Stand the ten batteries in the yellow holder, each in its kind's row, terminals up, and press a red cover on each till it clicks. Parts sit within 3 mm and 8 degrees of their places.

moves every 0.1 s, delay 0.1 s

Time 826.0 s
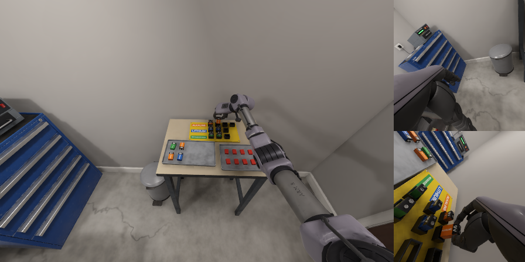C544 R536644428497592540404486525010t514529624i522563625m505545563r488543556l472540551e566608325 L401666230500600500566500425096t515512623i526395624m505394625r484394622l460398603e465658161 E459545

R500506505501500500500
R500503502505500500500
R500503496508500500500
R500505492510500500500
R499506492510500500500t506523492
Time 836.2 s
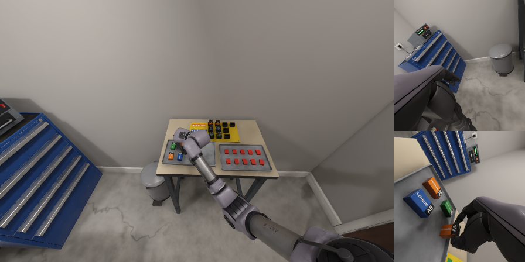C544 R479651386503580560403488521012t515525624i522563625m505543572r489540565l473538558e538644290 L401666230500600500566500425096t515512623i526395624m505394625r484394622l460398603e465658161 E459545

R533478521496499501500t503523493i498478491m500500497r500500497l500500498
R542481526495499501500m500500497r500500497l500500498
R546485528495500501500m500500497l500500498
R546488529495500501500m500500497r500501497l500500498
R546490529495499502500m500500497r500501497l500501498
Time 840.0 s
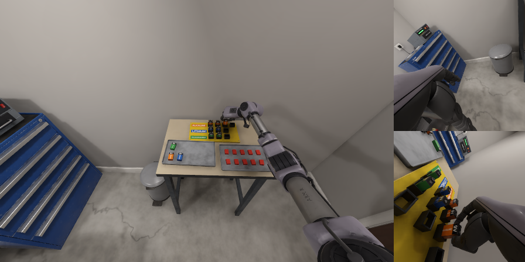C544 R548648428497585552403484520013t513526624i522563625m505545563r488543555l472540551e580614320 L401666230500600500566500425096t515512623i526395624m505394625r484394622l460398603e465658161 E459545

Ri500501500
Rt500497500i500502500
Rt501495500i500507500m500499503r500499503l500499502
Rt502496500m500500506r500497506l500499504
Rt502499500m500500506r500497507l501498505
R500498500t501501500m500500506r500498506l500499505
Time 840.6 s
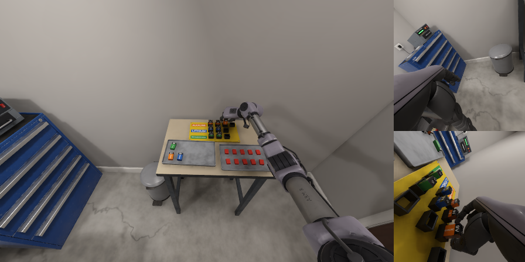C544 R548649428497586552403484520020t513521624i522569625m505544566r488542558l473539553e580614320 L401666230500600500566500425096t515512623i526395624m505394625r484394622l460398603e465658161 E459545

R500492500m500499505r500500505l500499504
R501485500m500499504
R501483501499498500500
R503485501499497500500r500500501l500500501
R508490501498497500500m500500501
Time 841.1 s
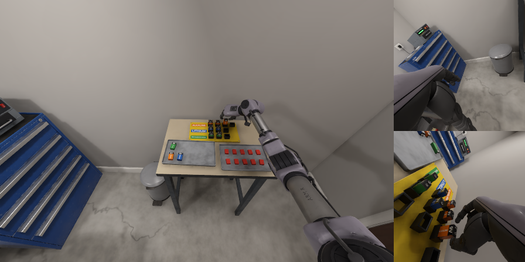C544 R548643428496586551403484519020t515522624i523570625m505544573r489540565l473537559e581612321 L401666230500600500566500425096t515512623i526395624m505394625r484394622l460398603e465658161 E459545

R513496500498497500500
R515499499499497500500
R514501499499498500500
R508503500499499500500
R502506500
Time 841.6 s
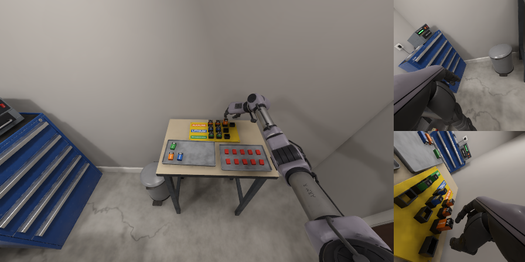C544 R555641427493587549402484515020t515522624i523570625m505544574r489540566l473538560e582606323 L401666230500600500566500425096t515512623i526395624m505394625r484394622l460398603e465658161 E459545

R499519498
R499531497
R500528496
R500519495
hold
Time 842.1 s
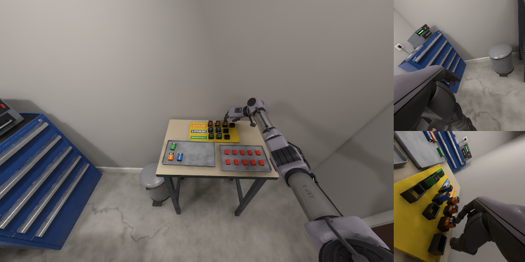C544 R555648427492587549402483514019t515522624i522569625m505544574r489540566l473538560e582609322 L401666230500600500566500425096t515512623i526395624m505394625r484394622l460398603e465658161 E459545

hold
R500507497i500501502
R500498498
R494492495497500498500
R486487491496501499500
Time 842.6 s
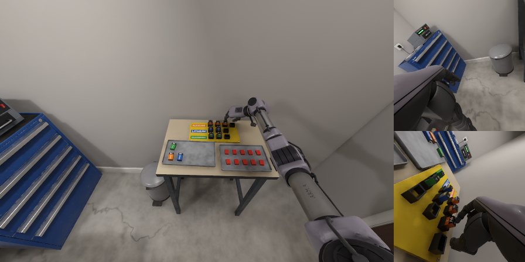C544 R555647427492587548402483514020t515522624i523570626m505544574r489540566l473538560e582608322 L401666230500600500566500425096t515512623i526395624m505394625r484394622l460398603e465658161 E459545

R475487483494501499500
R467493475492501499500i500500499
R460498470491502500500
R458500469491502500500
R458502470492501500500
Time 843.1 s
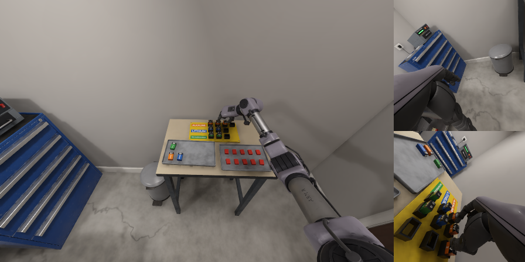C544 R538643415495593536403487519020t515522624i523570626m505544574r489540566l473538560e582617318 L401666230500600500566500425096t515512623i526395624m505394625r484394622l460398603e465658161 E459545

R459503471493501500500
R459503470493501500500
R458504469492501500500
R457505469492501500500
R458505470493501500500
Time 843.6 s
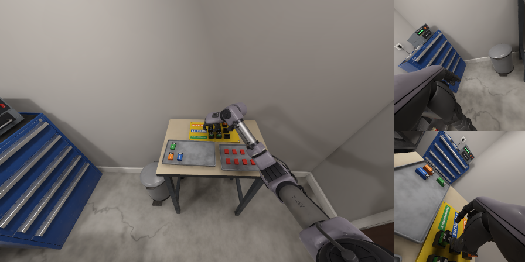C544 R517644399496597524403490523020t515522624i523571626m505544574r489540566l473538560e573625314 L401666230500600500566500425096t515512623i526395624m505394625r484394622l460398603e465658161 E459545

R458505469492501500500
R459505469492501500500
R459506470492501500500
R458507470492501500500
R460507471492501500500
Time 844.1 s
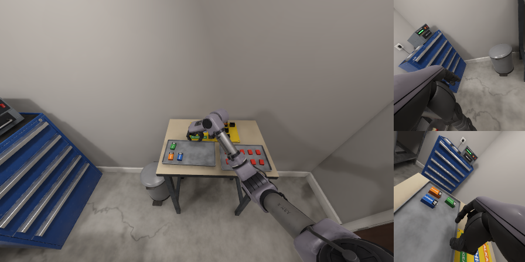C544 R495647382496599510404493526020t515522624i523571626m505544574r489540566l473538560e555633308 L401666230500600500566500425096t515512623i526395624m505394625r484394622l460398603e465658161 E459545

R464508474492502500500
R473510481493501500500
R483510488495501500500
R492506494
hold
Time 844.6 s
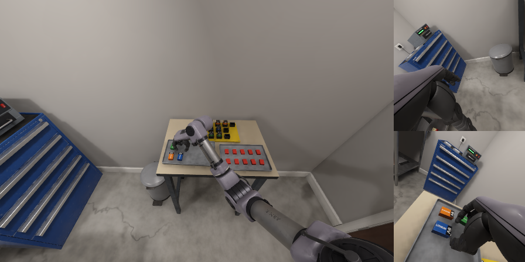C544 R478652369496600497404497529020t515522624i523571626m505544574r489540566l473538560e540636301 L401666230500600500566500425096t515512623i526395624m505394625r484394622l460398603e465658161 E459545

hold
hold
R501506500500499500500
R501512500
R501514500
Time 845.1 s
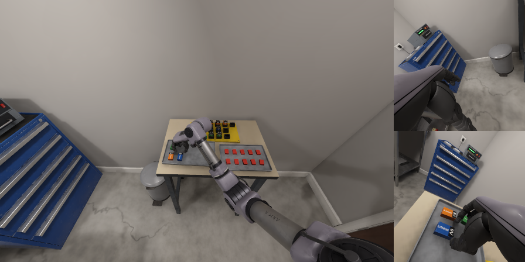C544 R477654369496600497404497529020t515522624i523571626m505544574r489540566l473538560e539637301 L401666230500600500566500425096t515512623i526395624m505394625r484394622l460398603e465658161 E459545

R500513500
R500509500
R500504500t501501500i500499500
R500502500t501505500i500495500
Rt500505500
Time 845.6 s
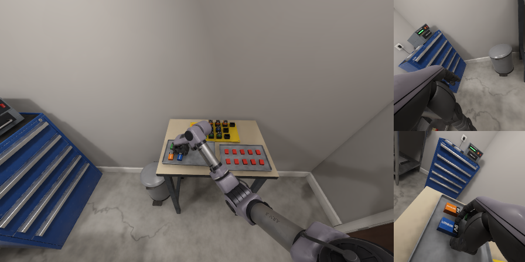C544 R477659369496600497404497529019t515522624i523570626m505544574r489540566l473538560e540638300 L401666230500600500566500425096t515512623i526395624m505394625r484394622l460398603e465658161 E459545

Rt500504500i500495500
Rt500504500i500495500
Rt500504500i500495500
R500498500t500501500i500499500m500500499
R500492499r500500499l500500499
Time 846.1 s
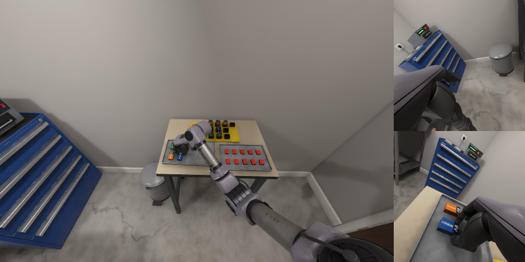C544 R477659369496600497404497529012t515527625i522564626m505544574r489540566l473538560e540638299 L401666230500600500566500425096t515512623i526395624m505394625r484394622l460398603e465658161 E459545

R500485497t500500499m500500498
R499482495503500499500i500499499
R499484493507500499500t501503499i500497499r500500499l500500499
R498490489515500498500
R498495488523500497500
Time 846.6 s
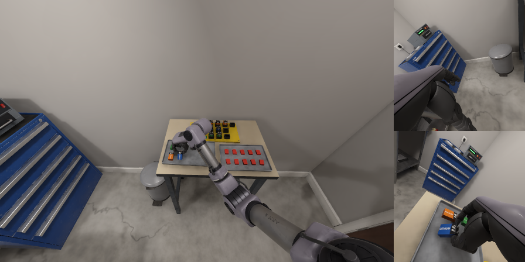C544 R477651367497600505404496528012t515527624i522565625m505544572r489540565l473538558e539639298 L401666230500600500566500425096t515512623i526395624m505394625r484394622l460398603e465658161 E459545

R498499487527500497500t500502500
R499502488526500497500
R500504490519500497500
R499505492510500498500
R499504493500500500500
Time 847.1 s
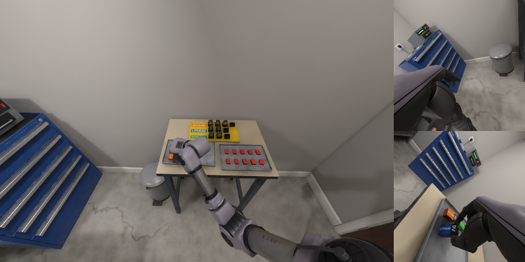C544 R477651361502589545404489525012t515527624i522564626m505544572r489540564l473538558e533650276 L401666230500600500566500425096t515512623i526395624m505394625r484394622l460398603e465658161 E459545

R500502494493500501500
R500501496493500500500
R500500499497500500500
hold
hold
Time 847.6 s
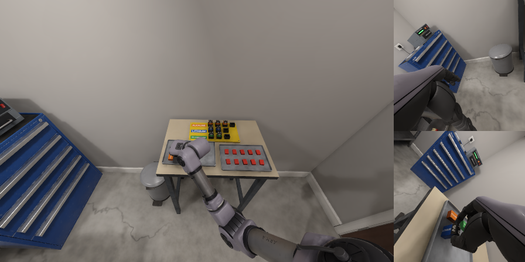C544 R476652359501592539404490526012t514527624i522564626m505544572r489540564l473538558e534649277 L401666230500600500566500425096t515512623i526395624m505394625r484394622l460398603e465658161 E459545

R503492502t501505499i499496499
R508484506t502512498i499489497m500500499r500500499l500500499
R518480515499499501500t502519495i498482494m500500497r500500497l500500498
R529480524498499501500t503524492i498477491
R538483530m500500497r500500497l500500498
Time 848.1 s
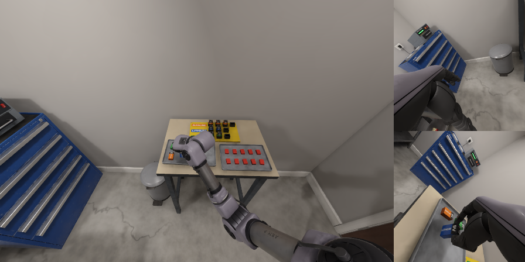C544 R484644365500593538404490525010t513529624i522563625m505544570r489540562l473538556e542647287 L401666230500600500566500425096t515512623i526395624m505394625r484394622l460398603e465658161 E459545

R541486531498500500500m500500497r500500497l500500498
R541489530498500501500m500500497l500500498
R541491531498500501500t506522493m500500497r500501497l500501498
R542492532498499501500
R543492533m500500497r500501498l500501498
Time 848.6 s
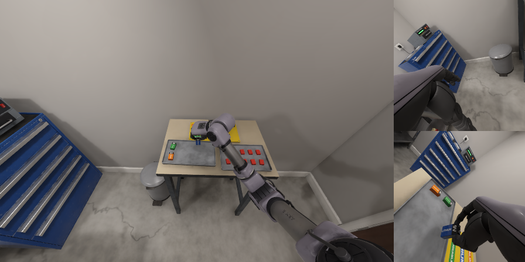C544 R504639380500594535404490526009t513529624i522563625m505544566r488541558l473538554e565639302 L401666230500600500566500425096t515512623i526395624m505394625r484394622l460398603e464658161 E459545

R542494532499500501500
R541495532499500501500m500501498r500501499l500501498
R542496532498500501500
R543497533
R542499533499500501500
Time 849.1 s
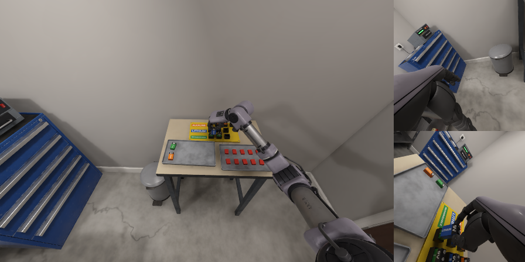C544 R527636398498595532404490525010t513529624i522563625m505545563r488542557l472539551e587623312 L401666230500600500566500425096t515512623i526395624m505394625r484394622l460398603e465658161 E459545

R541502531499499501500t506523493r500501499l500501500
R536507528499499501500
R531512524498500500500
R519515515
R508514506
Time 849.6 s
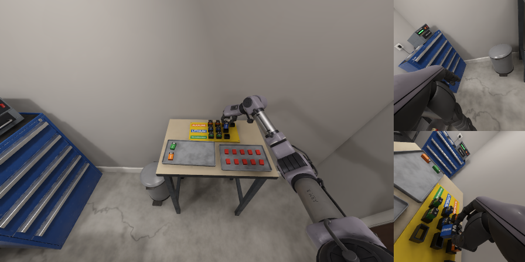C544 R547639413496596529404489525010t514529624i522563625m505545563r488543556l472540551e589613318 L401666230500600500566500425096t515512623i526395624m505394625r484394622l460398603e465658161 E459545

R502509501
R500504500
hold
hold
hold
